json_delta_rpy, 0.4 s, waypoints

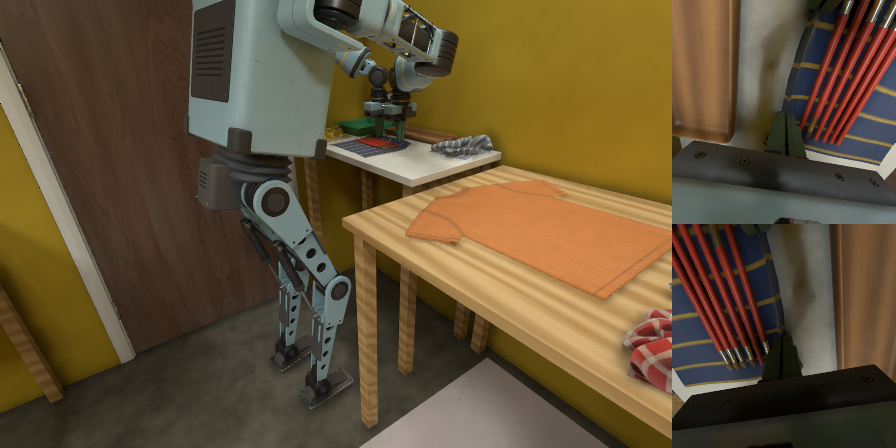R 503 10 824, 0 1 -100, 99 -12 0, 2. L 522 136 823, -1 0 -100, -99 12 1, 2. Base. Camera -472 -869 1127, 54 72 -44, 78 -62 -6

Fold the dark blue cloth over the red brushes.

{"right": {"position": {"x": -18.9, "y": 0.6, "z": 20.9}, "rotation": {"roll": -0.5, "pitch": -2.6, "yaw": 0.0}}, "left": {"position": {"x": -18.8, "y": 2.1, "z": 21.5}, "rotation": {"roll": -0.1, "pitch": -2.6, "yaw": 0.0}, "grip": 0.03}}
